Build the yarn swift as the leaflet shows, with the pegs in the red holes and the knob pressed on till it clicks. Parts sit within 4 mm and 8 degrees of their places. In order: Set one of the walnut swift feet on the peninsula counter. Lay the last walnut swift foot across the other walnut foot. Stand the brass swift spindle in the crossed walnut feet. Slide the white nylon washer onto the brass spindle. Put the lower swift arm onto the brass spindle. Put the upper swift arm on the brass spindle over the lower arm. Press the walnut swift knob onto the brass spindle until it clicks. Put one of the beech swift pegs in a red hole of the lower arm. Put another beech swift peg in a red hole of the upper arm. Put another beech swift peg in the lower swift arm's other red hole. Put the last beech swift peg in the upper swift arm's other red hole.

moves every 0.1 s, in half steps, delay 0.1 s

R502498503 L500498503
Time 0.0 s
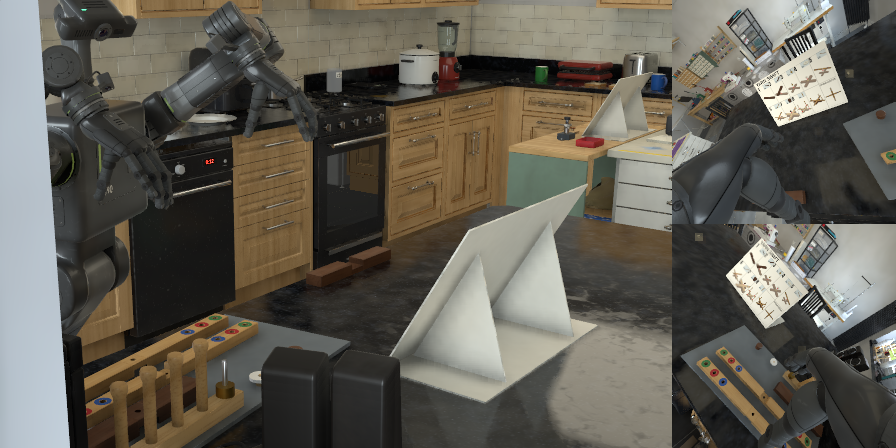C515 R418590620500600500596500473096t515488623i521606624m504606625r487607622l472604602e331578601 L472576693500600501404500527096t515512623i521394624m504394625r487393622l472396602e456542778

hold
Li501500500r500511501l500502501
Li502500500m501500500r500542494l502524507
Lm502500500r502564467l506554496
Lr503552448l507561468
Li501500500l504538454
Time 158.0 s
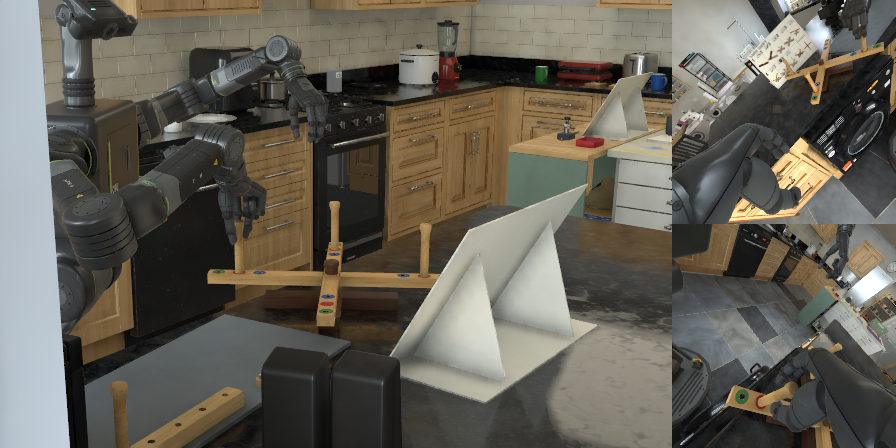C515 R452625692501600502527498596027t515525624i524567625m506569625r490540559l478540554e408600605 L481598823500600500436500577049t515485624i524421625m507421626r490460566l479461559e402583865

Ri500501500r500500502
Rr500500502l500499502
Rr500500502l500500502
Rr500500502
Rr500500502
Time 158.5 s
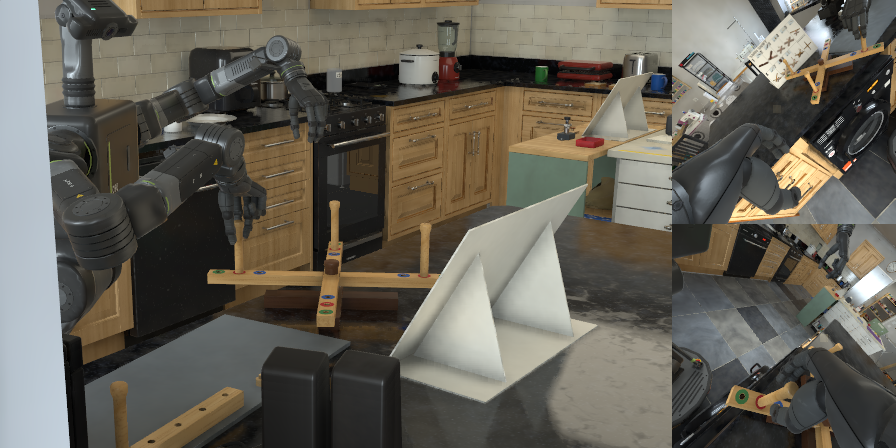C515 R452625692501600502527498596030t515524624i524569625m506569625r490540564l478539559e408600605 L481598823500600500436500577049t515485624i524421625m507421626r490460566l479461559e402583865

hold
R499498498r500500501
R499480498
R499456498
R498426492e512466503
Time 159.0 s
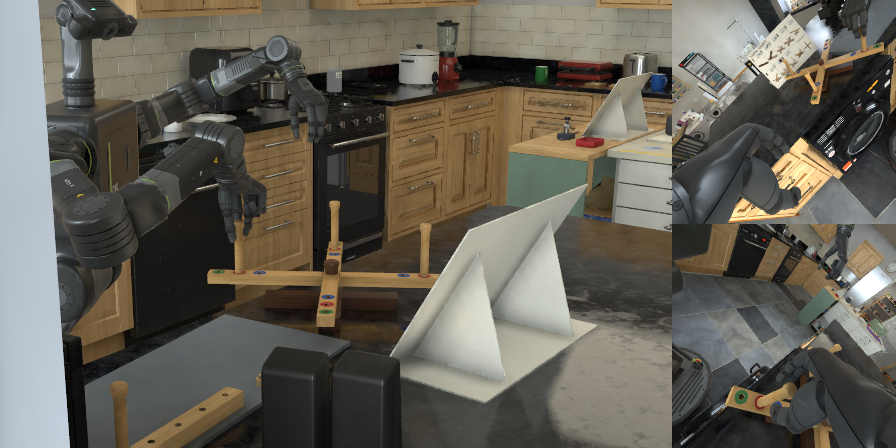C515 R452623692502600502527498596030t515524624i524569625m506569625r490540566l479539560e409600605 L481598822500600500436500577049t515485624i524421625m507421626r490460566l479461559e402583865

R498406481e510456502
R495414456500510500500e483460488
R492440431500524500500e449470471
R489472406500536500500
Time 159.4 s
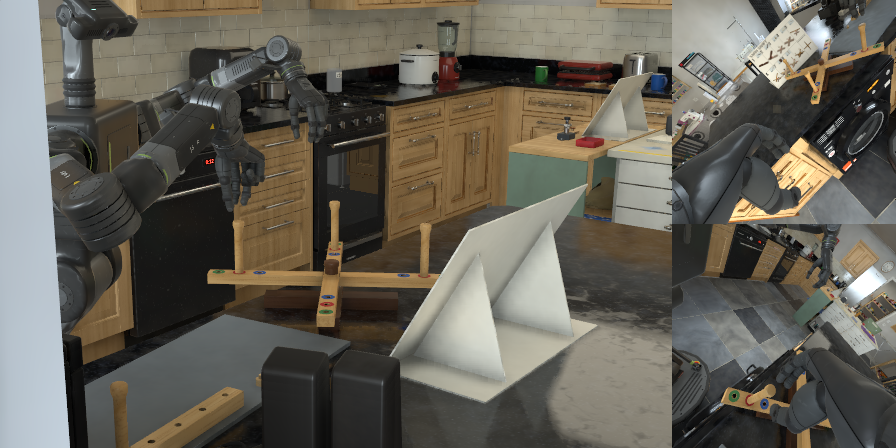C515 R451606687502600501531498595030t515524624i524569625m506569625r490540566l479539560e409593604 L481598823500600499436500577049t515485624i524421625m507421626r490460566l479461559e402583865

R486494391500538500500
R487504384501538502500
R488506386501536502500
R489506388500536500500
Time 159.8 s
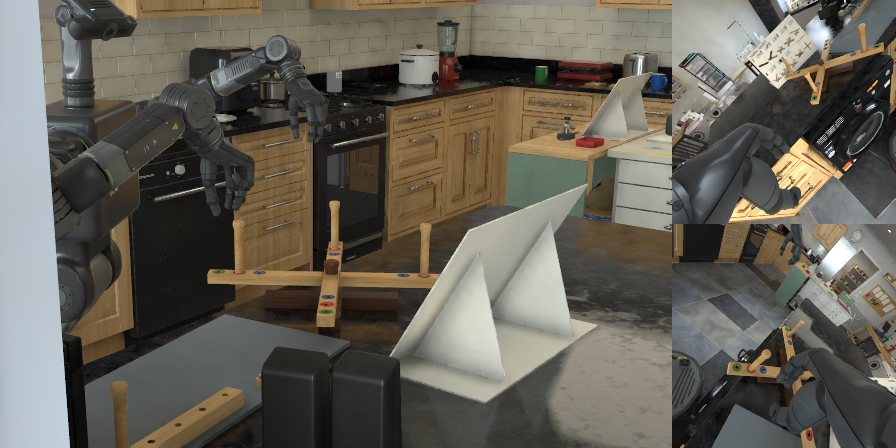C515 R449605665502600502555498583030t515524624i524569625m506569625r490540566l479539560e388590596 L481598822500600500436500577049t515485624i524421625m507421626r490460566l479461559e402583865

R490506385498536501500
R490506385498538501500
R488506386498538501500
R488506386500538500500
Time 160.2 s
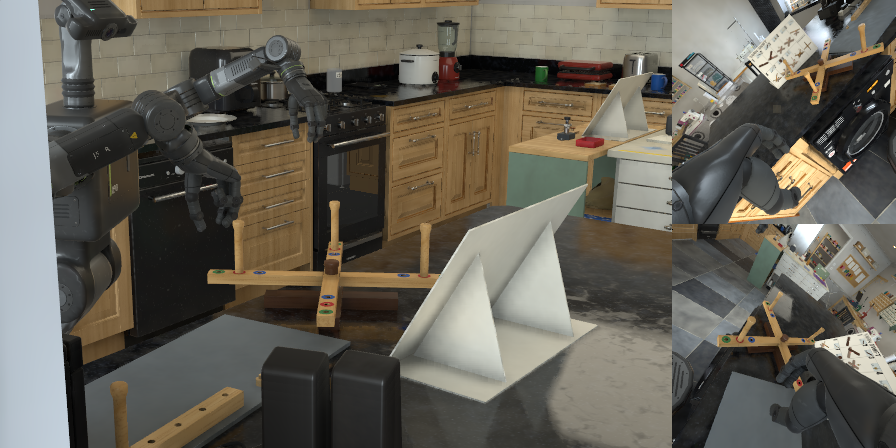C515 R446606642502600501575498566030t515524624i524569625m506569625r490540566l479539560e366587594 L480598822500600500436500577049t515485624i524421625m507421626r490460566l479461559e402583865

R491506387500536500500
R491506387499536503500e443492510
R489506388499536503500
R491506387498538501500
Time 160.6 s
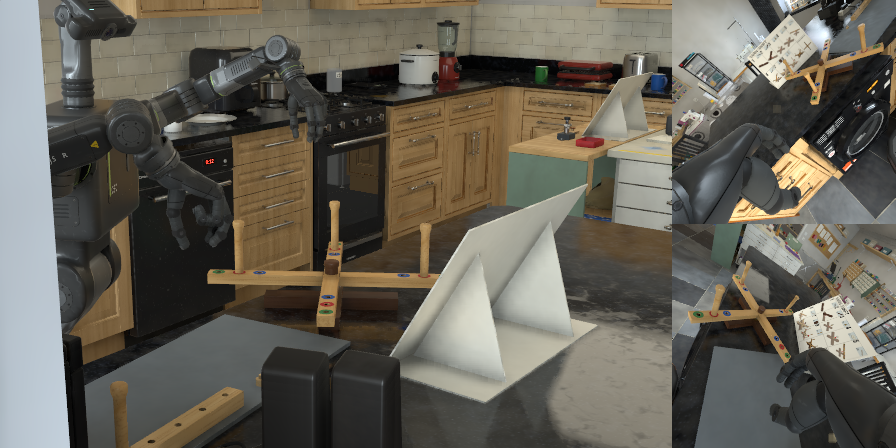C515 R443608619501600501590498544030t515524624i524569625m506569625r490540566l479539560e351583596 L480598822500600500436500577049t515485624i524421625m507421626r490460566l479461559e402583865

R491508387498538501500
R491506387500538500500
R489506388500536500500
R489506388498536501500
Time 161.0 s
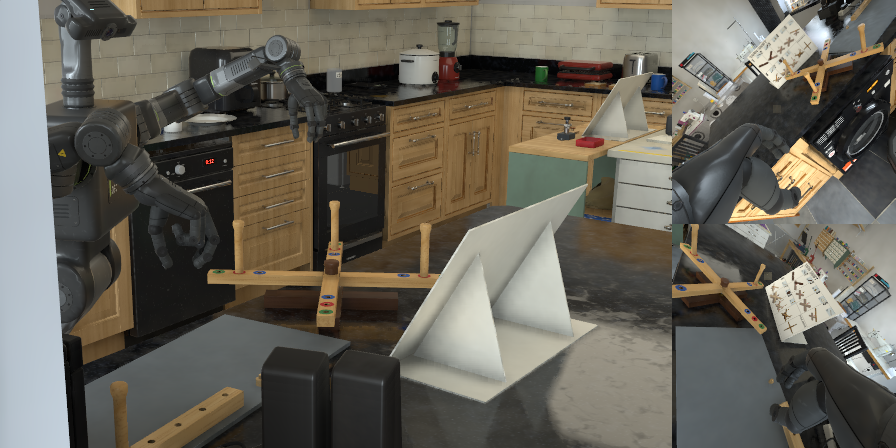C515 R441609596501600501598499519030t515524624i524569625m506569625r490540566l479539560e344582598 L480598822500600500436500577049t515485624i524421625m507421626r490460566l479461559e402583865

R491506387498538501500
R491506387498538501500
R491506387498536501500
R492504389498536501500
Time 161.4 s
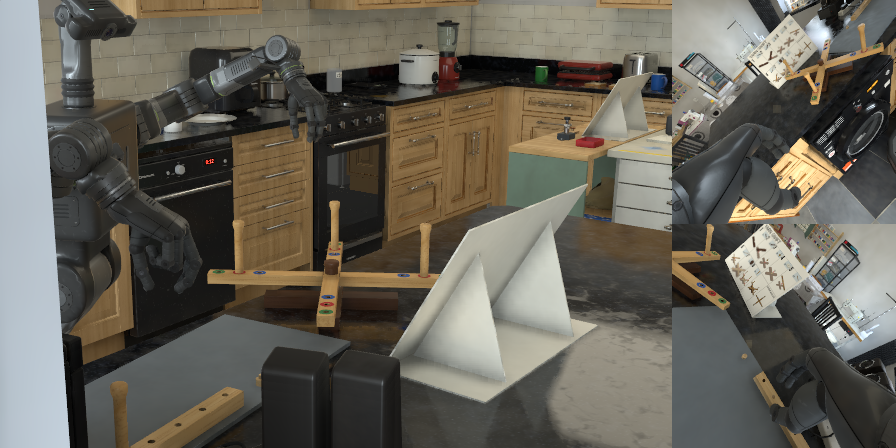C515 R438611572501600501600499493030t515524624i524569625m506569625r490540566l479539560e343580598 L480598822500600500436500577049t515485624i524421625m507421626r490460566l479461559e402583865

R491504387498538501500
R492506389498538501500
R492506389498538501500
R494504390498536501500
